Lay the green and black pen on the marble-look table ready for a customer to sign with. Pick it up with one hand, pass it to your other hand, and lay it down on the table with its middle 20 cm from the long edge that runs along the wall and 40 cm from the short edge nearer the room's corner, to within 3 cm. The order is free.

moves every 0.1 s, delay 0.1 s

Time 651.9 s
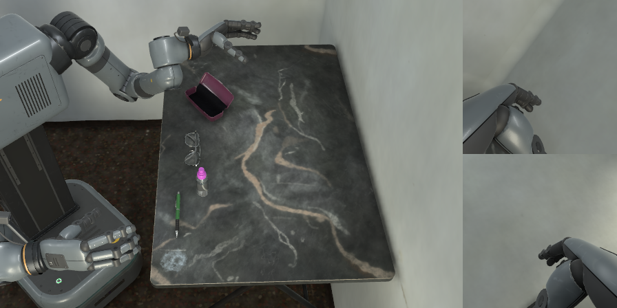C551 R446709374569516571571466438096t517487622i529606624m506607625r482607621e321755380 L517704508595518474472512405096t517513622i529394624m506393625r482393621e424768537

hold
Rm500498500
Rm500481499r501490501
Rm500456486r504458495
Ri500499500m500446464r505437468
Rm500460458r503450449
Rm500483470r501479455
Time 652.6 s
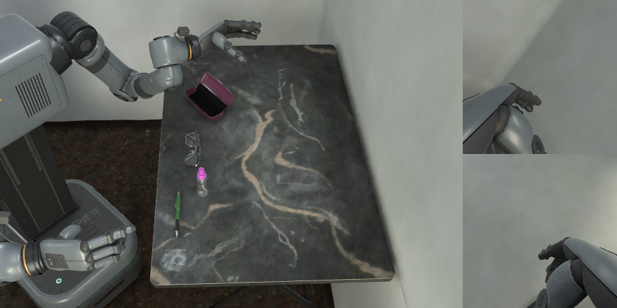C551 R446709374569516571571466438072t517487622i529605624m506548591r487543590e321755380 L517704508595518474472512405096t517513622i529394624m506393625r482393621e424768537

R500500500
Rm500499494r500500493
Rm500500496r500500498
Rr500500499 Lm500502500
Lm500519499r501511502
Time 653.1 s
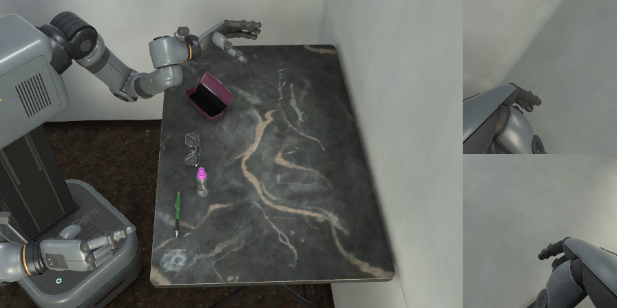C551 R446709374569516571571466438071t517487622i529605624m506544576r487540567e321755380 L517704508595518474472512405096t517513622i529394624m506394625r482393621e424768537

Lm500544486r504542495
Li500501500m500554464r505563468
Lm500540458r503550450
Lm500517470r501522458
hold
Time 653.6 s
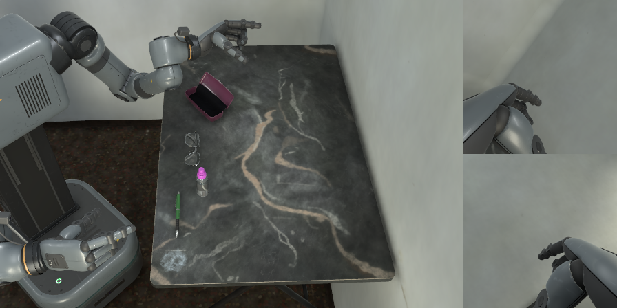C551 R446709374569516571571466438071t517487622i529605624m506544575r487540567e321755380 L517704508595518474472512405071t517513622i529395624m506455582r487460576e424768537

Lm500501494r500501493
Ri500499501 Li500501501m500500496r500499495
R502503503498499502500t500506502i499489502 L501501498501502501500t500494502i499511502
R505507508494497506500t500511502i498484500 L502504496502505503500t500489502i498516500
R508511514491496510500t500512501i499487498 L503507493504509504500t500488501i499513498
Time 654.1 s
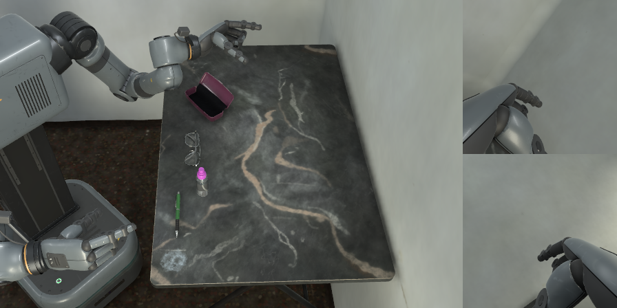C551 R447711375567522571574467441059t517493624i528594625m506544575r487540567e321753378 L517705507594520471468513406060t517507624i528406625m506456575r487460567e424768538

R509515517489495512500t500511499i499490492 L504509491505512505500t500489499i499510492
R510519519487494512500t500510494i499489486 L505509490505513506500t500490494i499511486
R511521519487494513500t500512486i499489487 L506509490505513507500t500488486i499511487e499495512
R511524518487494513500t500511485i499490492 L506510490506513507500t500489485i499510492e500494513
R511526519488494513500t500510490i500495498 L506510490505513506500t500490490i499508498e501494512
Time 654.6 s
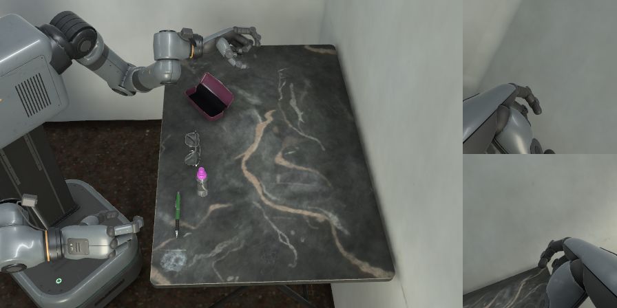C551 R452722385551551569586474456030t517513611i527575609m506544575r487540567e326746372 L520711501582534453446517417030t517487611i527425609m506456575r487460567e422766544

R511528519488494513500t500510496i500496500 L506509489505513506500t500490496i500504500e503494511
R511529518487494513500t500503499i499495499m500500499r500500499 L506509489506513506500t500497499i500504499m500500499e504493511
R511531518487494513500t501509498i499488496m500500497r500500497 L506509490506513506500t501491498i499511496m500500497r500500497e505492510
R510533518487494513500t500502500i500499500m500499500r500501500 L507510490505513507500t500498500i500501500m500501500r500500499e506491510
R510534518487494513500t500504499i500497499m500499500r500501500 L507509489505513507500i500499501m500500501
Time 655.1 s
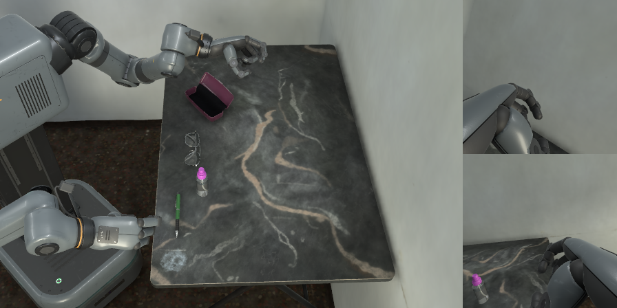C551 R457739394528576559595487471013t518524607i526565607m506544574r487540565e336740368 L523716495564548440426516435013t518476607i526436607m506456574r487460565e425762549

R510536517488494513500t499498501i500505502m500500501r500500501 L506509489506512506500t499501501i500495502r500500501
R509534515489495512500 L506509490505511505500r500500501
R507530513490495510500 L505507492504510505500
R505520509493497506500 L503504495502506503500
R502508504497499503500i500501500 L501501498501502501500
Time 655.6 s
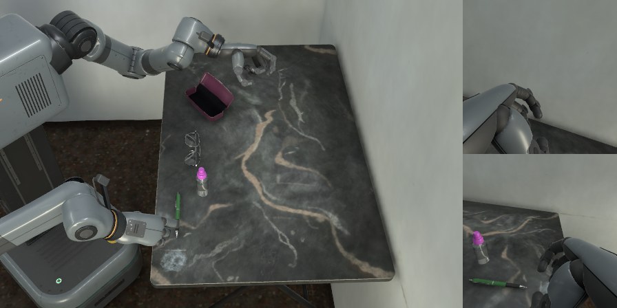C551 R461756401507589545598502480017t517523608i526569609m506544575r487540566e347738369 L525721490547558433414514451017t517477608i526431609m506456575r487460567e429758552

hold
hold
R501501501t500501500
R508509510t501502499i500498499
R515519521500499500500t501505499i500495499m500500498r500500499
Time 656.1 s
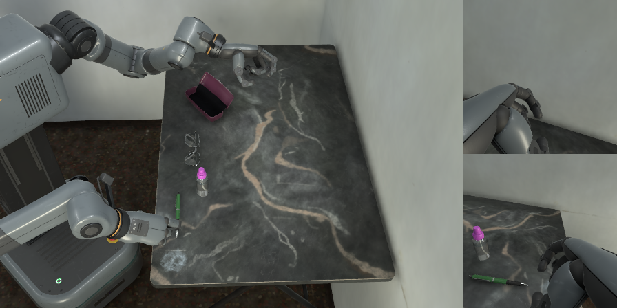C551 R462758403506589544598503480017t517523608i526570609m506544575r487540566e349738370 L525720490547558434414514451017t517477608i526431609m506456575r487460567e429758552

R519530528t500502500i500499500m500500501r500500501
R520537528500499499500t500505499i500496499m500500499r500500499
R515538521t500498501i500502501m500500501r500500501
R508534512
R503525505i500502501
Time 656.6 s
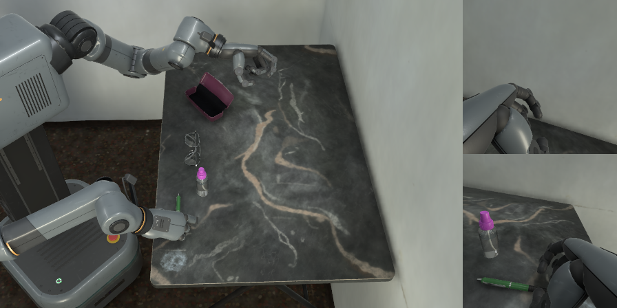C551 R471776414506589545598503482014t518525608i526568609m506544575r487540567e356745378 L525721490547558434414514451017t517477608i526431609m506456575r487460567e429758552

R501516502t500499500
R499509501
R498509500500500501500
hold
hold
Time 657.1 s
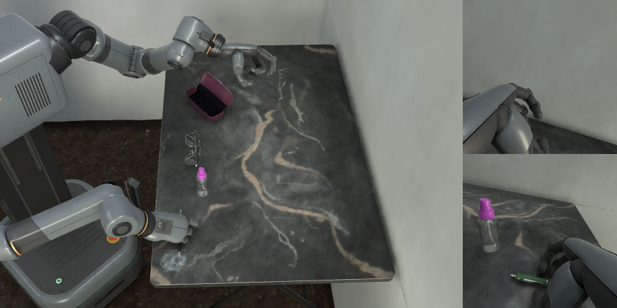C551 R472779415507590543598500482015t518524608i526568609m506544575r487540565e356746379 L525720490547558434414514451017t517477608i526431609m506456575r487460567e429758552

Rr500500502
hold
R498505500t500499500i500501500
R498501499
R498493496r500500502
R498482490r500500502
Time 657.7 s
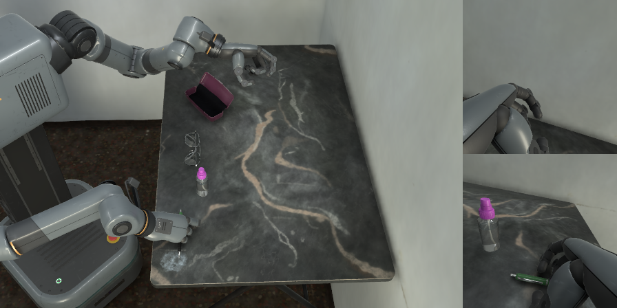C551 R471778415506590543598501482016t518524608i526569609m506544575r487540567e356746379 L525721490547558434414514451017t517477608i526431609m506456575r487460567e429758552

R499472480r500500501
R498469469r500500499
R497471462
R497475458
R497480460
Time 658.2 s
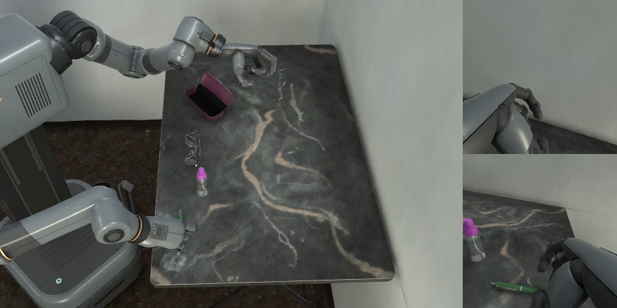C551 R470764400506590544598502482016t518524608i526569609m506544575r487540567e354738372 L525721490547558434414514451017t517477608i526431609m506456575r487460567e429758552

R497484466
R498490477
R499495489
R500499497
hold
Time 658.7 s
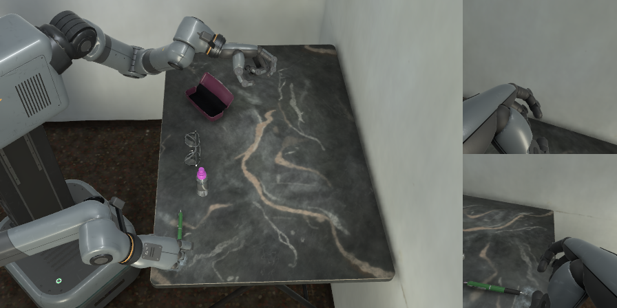C551 R469758387506590544598502482016t518524608i526569609m506544575r487540567e353734370 L525721490547558434414514451017t517477608i526431609m506456575r487460567e429758552

hold
R503509511t500501500i500499500e502502502
R507520521e505507506
R509530526
R508536526500501500500
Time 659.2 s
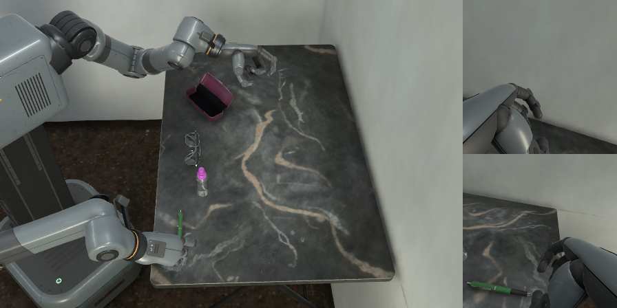C551 R471766394506590544598502482015t518524608i526568609m506544575r487540567e355737372 L525721490547558434414514451017t517477608i526431609m506456575r487460567e429758552

R505535519
R502530511
R501521504
R500514501
hold
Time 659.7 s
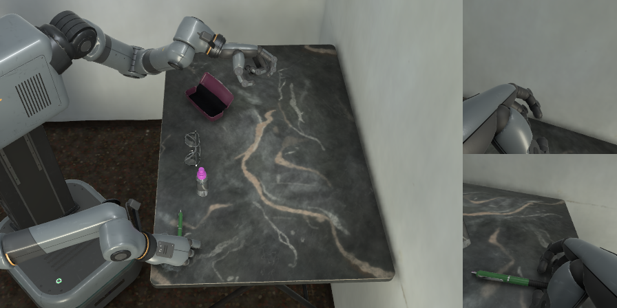C551 R473779400507590544598502481015t518524607i526568609m506544575r487540567e356743376 L525720490547558434414514451017t517477608i526431609m506456575r487460567e429758552

R500505500
hold
Rt498500501
hold
R500502500
R500500500t498502501i500497500
R500500500t499505501i500495500
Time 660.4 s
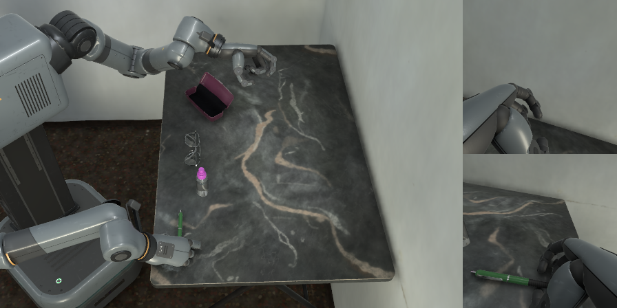C551 R473779400506590544598502481014t518524607i526567609m506544575r487540567e356743376 L525721490547558434414514451017t517477608i526431609m506456575r487460567e429758552

Ri500495500
Ri500495500
Rt500502500i500495500
Rt500502500i500495500
Rt500502500i500495500
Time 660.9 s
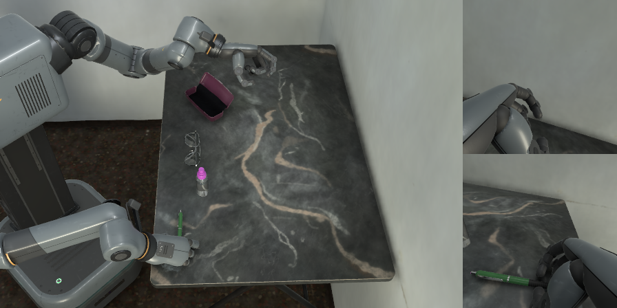C551 R473779400506590544598502481005t518530608i525559609m506544575r487540567e356743376 L525721490547558434414514451017t517477608i526431609m506456575r487460567e429758552

Rt499503500i499495500
Rt499503500i499495500
Rt499504500i499495500
Rt500504500i500496500
Rt500500499i500499499
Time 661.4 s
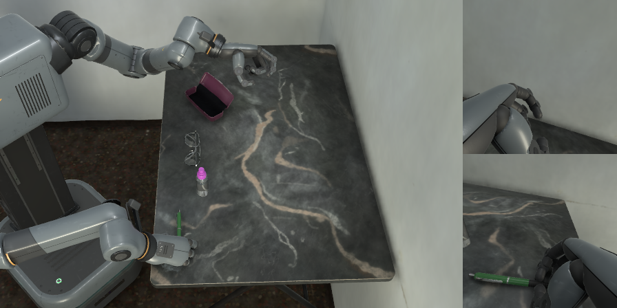C551 R473779400507590544598502481000t517533608i524553610m506544575r487540567e356743376 L525720490547558434414514451017t517477608i526431609m506456575r487460567e429758552

Rt500503498i500497497m500500498r500500498
Rm500500497r500500497
R500500500t500503500m500500497r500500497
Ri500496499m500500497r500500497
Ri500497499m500500497r500500497
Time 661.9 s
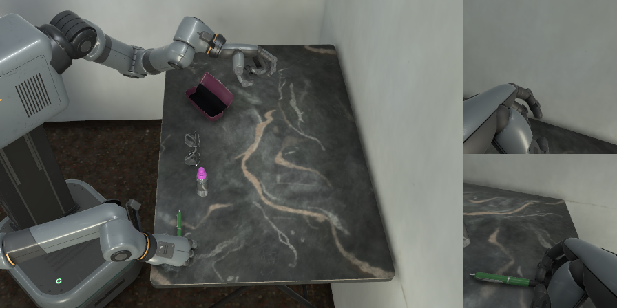C551 R473779400506590544598502481000t517533607i524553609m506544571r487540563e356743376 L525721490547558434414514451017t517477608i526431609m506456575r487460567e429758552

Rm500500497r500501498
Rr500501498
R500500500t501504499i500496498 L500501499500501501500i500499500
R500495500m500500498r500501498 L502503496501504502500
R501487501 L504506492503507503500
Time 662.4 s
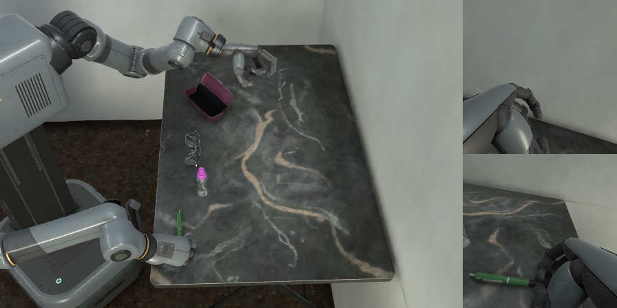C551 R473778400506590544598502481000t517533608i524552609m506544568r487541560e356742376 L525721489544559433412513453017t517477608i526430609m506456575r487460567e429757553

R504474503498502496500t500503499m500500499 L506508489504510504500
R508464506495504491500m500500501r500500501 L508509487505512505500e515487506
R514459512492505488500i500497498 L509509486506512506500e518485506
R521458518491506486500r500499501 L509509486506513506500e518485502
R529461523491506485500 L509509486505513506500e518486500
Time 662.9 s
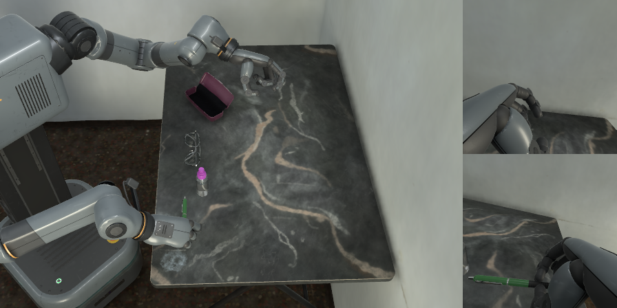C551 R480760404524591534596484475000t517533608i524552609m506544568r487542560e358741377 L529726482524569432404507474017t517477608i526430609m506456575r487460567e437751554

R534466526491506484500 L509510485505513506500
R538472528491506485500t501504498i500496498 L509510485505513506500
R540476529492506486500e532500528 L509511485505512506500
R541480531492506486500t501505498m500500499e533491525 L508512484505512506500
R542484531491506485500r500501499e533490529 L507512484506513506500
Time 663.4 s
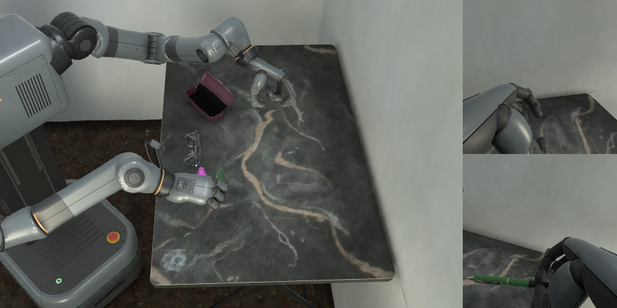C551 R501745419550585516584456470000t517533608i524552610m506544568r487541560e374740389 L533732473499577436400497498017t517477608i526430609m506456575r487460567e447744552

R544488531491506485500m500500498r500501498e533494538 L507513483506513506500
R543491532492506486500e532490540 L506514483505512506500
R539495529493506488500i499495497e529482535 L504513486504510505500
R532497523494504490500e525478528 L503509489503508504500
R518498513497502494500e514486516 L501505493502505502500
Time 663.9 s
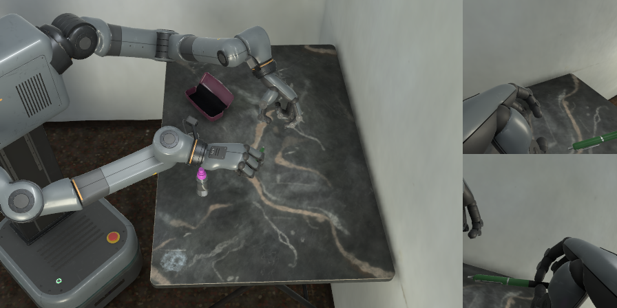C551 R523740434569572499569434470000t517533608i524552610m506544566r487542559e390732407 L535739466479581445403486518017t517477608i526430609m506456575r487460567e456738547

R506499503499501497500e505495506
Ri500496497
Rt501503498i500497498m500500501
Rr500500501
Rm500500502r500499502
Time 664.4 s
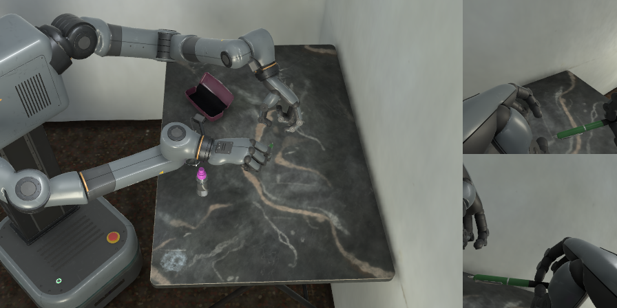C551 R524739435571571497567432471000t517533608i524552609m506544566r487542559e392731408 L535740465478581446403486519017t517477608i526430609m506456575r487460567e457737547

L498501494500499500500t501499500i500501500
L494502484499498501500t501496499i500503499m500500498r500500498
L490502474499498501500t500499500i500501500m500501500r500500501
L488503467499497501500t500497499i500502499m500500499r500500499
L488504467t499500500i500501500m500500501r500500501
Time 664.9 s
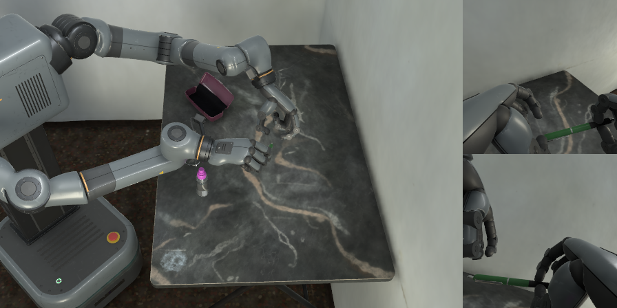C551 R524739435571571497567432470000t517533608i524552609m506544568r487541560e392731408 L532741455478580444402485516014t517474607i526432608m506456574r487460566e458739543

L490506474t500500499i500502500
L493508483t500501501i500500501
L496508490
L498505495
hold
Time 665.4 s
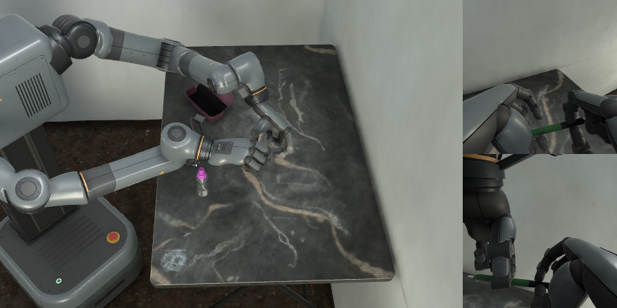C551 R524739435571571497567432470000t517533608i524552609m506544568r487541560e392731408 L528744446478580444402484515013t517474608i526433609m506456575r487460567e459741539

hold
Lt500497500i500503500
Lt500495500i499505500
Li499505500
Li499505500
Li499505500
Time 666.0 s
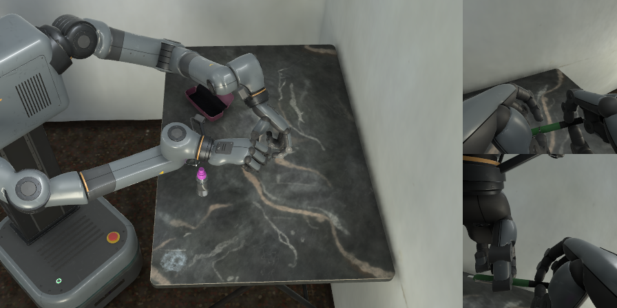C551 R524739435571571497567432470000t517533608i524552609m506544568r487541560e392731408 L528744446478580444402485515007t517470608i525438609m506456575r487460567e459741539

Lt500499500i499505500
L500500500t500498500i500505500
Lt500496499i500505499
Lt500495499i500505499
Lt500500499i500503500
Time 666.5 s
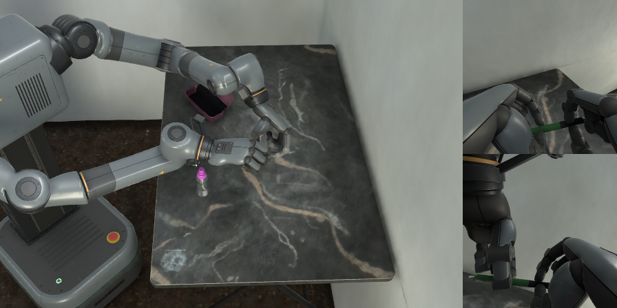C551 R524739435571571497567432470000t517533608i524552609m506544568r487541560e392731408 L528745446478580444402485515000t517467608i525446609m506456575r487460567e459741539

Lt501499499i500502499m500500499r500500499
Lt501497498i500503497m500500497r500500497
hold
Lt500495498i499504498m500500497r500500497
Lt500495499m500500497r500500497
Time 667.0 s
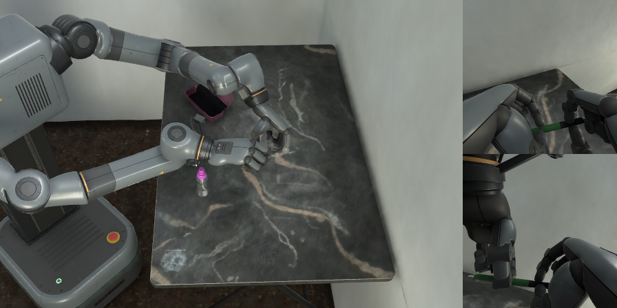C551 R524739435571571497567432470000t517533608i524552609m506544568r487541560e392731408 L528745446478580444402485515000t517467607i525447608m506456572r487460564e459741539

Lm500500497r500500497
Lm500500497r500500497
Rt501503499i500498499m500500501
Rt500501500i500499500m500500501 Lm500500497r500499498
Rt500499500i500501500m500500499
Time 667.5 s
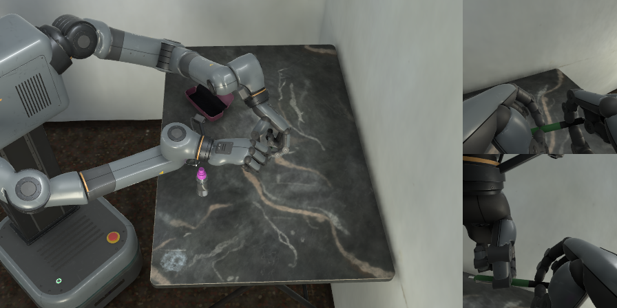C551 R524739435571571497567432470000t517533608i524552610m506544569r487541560e392731408 L528745446478580444402485515000t517466608i525446609m506456567r487459559e459741539

Rt500498500i500502500m500500499
Rt500498500i500502500
Rt500497500i500503500
Rt500495500i501507500m500500501r500500501
Rt500494500i501510500m500500504r500499503
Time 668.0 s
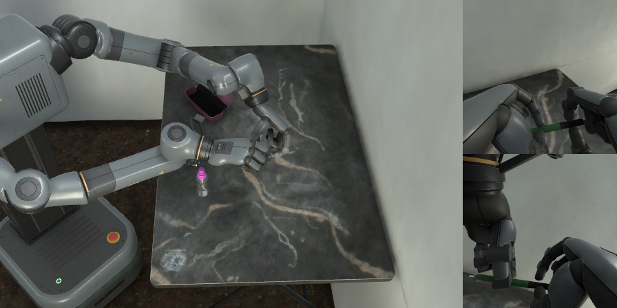C551 R524739435571571497567432470005t517529608i525557609m506544568r487541561e392731408 L528745446478580444402485515000t517466608i525446609m506456566r487459559e459741539

Rt501496500i501507500m500500505r500499504
Rt501500500m500500505r500500504
R498498499t500499500i500504499r500500503
R492490496t500493500i501509500m500500502e497494485
R486481490t500493500i501509500r500500501e494491474
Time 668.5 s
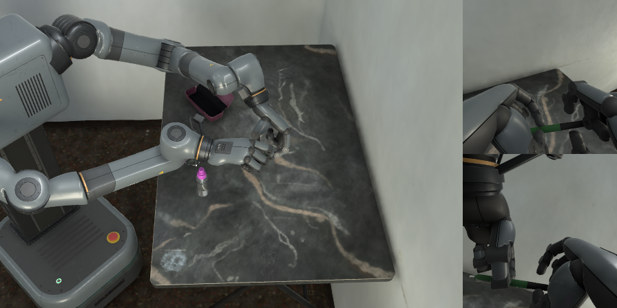C551 R523738434571571497567432470015t517523608i526568609m506544574r487540566e391730406 L529745446478580444402484515000t517466608i525446609m506456566r487459559e458741539

R483474480e491491469
R484472470e488492469 L500500502500499500500
R487471464e487490470 L505499516501497499500
R489472462e488489473 L511500531503494498500
R490472462 L515502543505492498500
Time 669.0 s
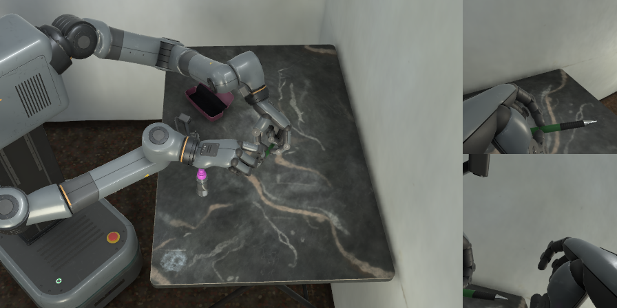C551 R515723418571570497567432470023t518519608i526574609m506544575r487540566e385725390 L531745453482581445402486511000t517466608i525446609m506456566r487459559e457741543

R491473463 L517504550506490497500
R492477467 L518506552507489497500
R493481474 L517509551507489497500
R496489486 L517514550508489496500
R499496495 L517518549508489496500
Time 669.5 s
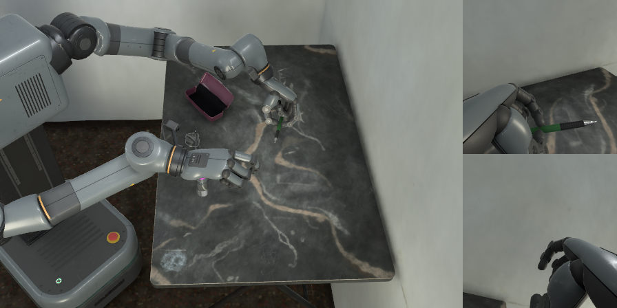C551 R511712403571571497567432470023t518519608i526574609m506544575r487540566e380720381 L541749480497588453401491490000t517466608i525446609m506456566r487459559e450739553

R500500500 L516524546508488496500e487500515
L515530543508487496500
L512537537508487496500
L510542530508488496500
L507543520505493497500
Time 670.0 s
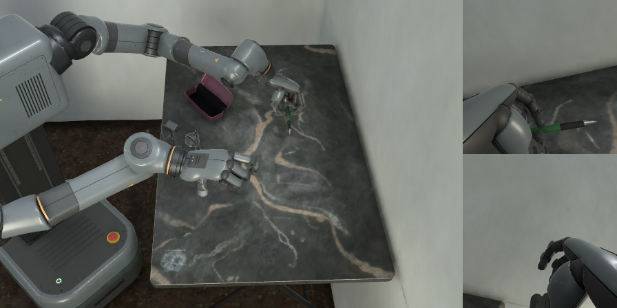C551 R511712403571571497567432471023t518519608i526574609m506544575r487540566e380721381 L549767503512594467406501467000t517466608i525446609m506456566r487459559e443742558

L505538512
L502527506
L500516503
L499507501
hold
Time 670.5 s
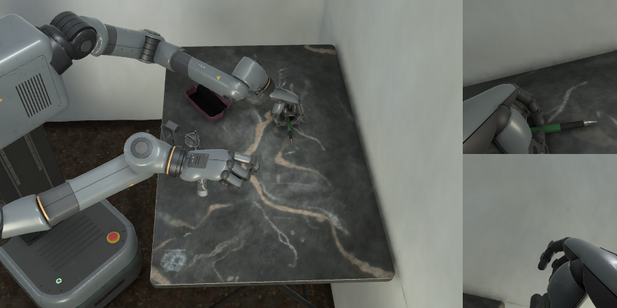C551 R511712403571570497567432470023t518519608i526574609m506544575r487540566e380721381 L550779506515594469406503466000t517466607i525446609m506456566r487459559e441746557

L500503500
hold
Lt501498499i500504498r500499499
Lt500499500i500501499r500499500
Lt500501500i500499500r500501500
L500502500t500501500i500498500r500501501
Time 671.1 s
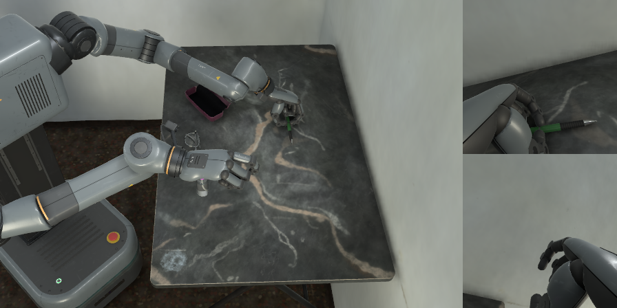C551 R511712403571570497567432470023t518519608i526574609m506544575r487540566e380721381 L550779506515594469406503465000t517466607i525446609m506456566r487458558e441746557

Lt500503500i500498500
Lt500503501i500498500
Lt500507501i501493500m500500501r500500501
Lt500511503i501491500m500500505r500501504
Lt500511503m500500506r500501505
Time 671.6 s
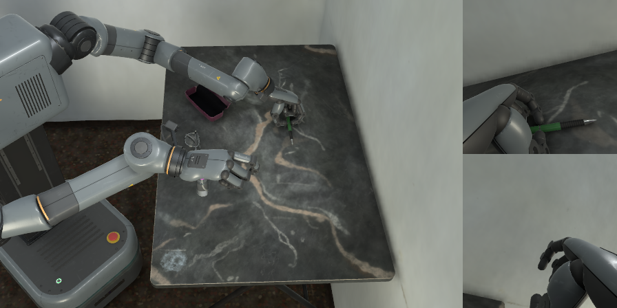C551 R511712403571570497567432471023t518519608i526574609m506544575r487540566e380721381 L550779506515594469406503465007t518471607i525438609m506456568r487459561e441746557

Lt499509502m500500506r500500505
Lt499510500i500496500m500500504r500500504
L499498500t499513500i501493500
L499492500t499512500
L498482502t499506500m500500501e501492506
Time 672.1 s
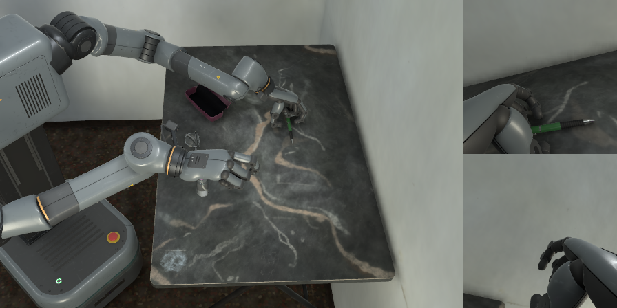C551 R512712403571571497567432470023t518519608i526574609m506544575r487540566e380721381 L550778506514594469406503465027t517486608i526429609m506456574r487460566e441746557

L495474505t500496500
L490466509t500493499
L486461514
L481462519t500496500
L479466522
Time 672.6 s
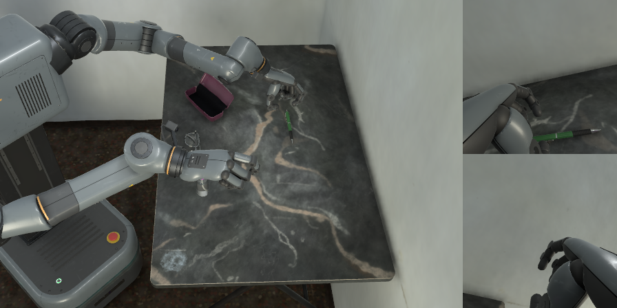C551 R512712403571571497567432470023t518519608i526574609m506544575r487540566e380720381 L544760512515594469406503465022t517481608i526428609m506456575r487460567e438741564

L480473521
L483480517
L490490510
hold
hold
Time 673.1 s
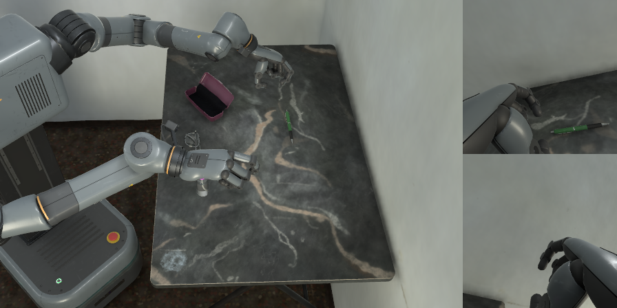C551 R511712403571570497567432471023t518519608i526574609m506544575r487540566e380720381 L537751520515594469406503465021t517480608i526428609m506456575r487460567e432739568

hold
L500499500
hold
hold
hold
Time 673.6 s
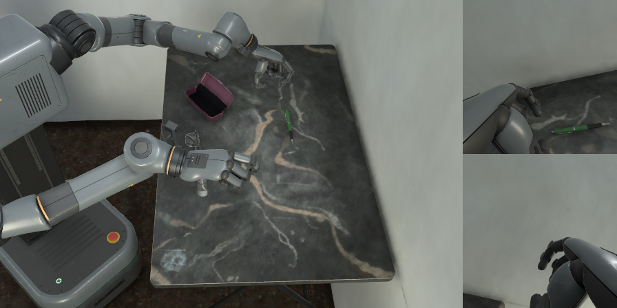C551 R511712403571571497567432470023t518519608i526574609m506544575r487540566e380720381 L537751520514594469406503465021t517480608i526428609m506456575r487460567e432739568

hold
hold
hold
hold
hold
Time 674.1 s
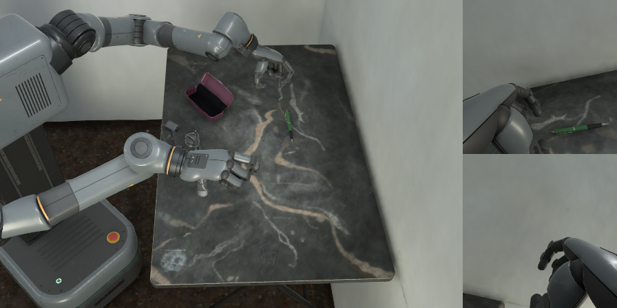C551 R511712403571571497567432470023t518519608i526574609m506544575r487540566e380720381 L537751520514594469406503465021t517480608i526428609m506456575r487460567e432739568

hold
hold
hold
hold
hold
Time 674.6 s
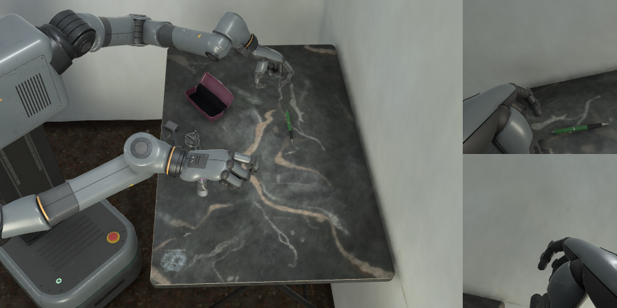C551 R511712403571571497567432470023t518519608i526574609m506544575r487540566e380720381 L537751520514594469406503465021t517480608i526428609m506456575r487460567e432739568

done
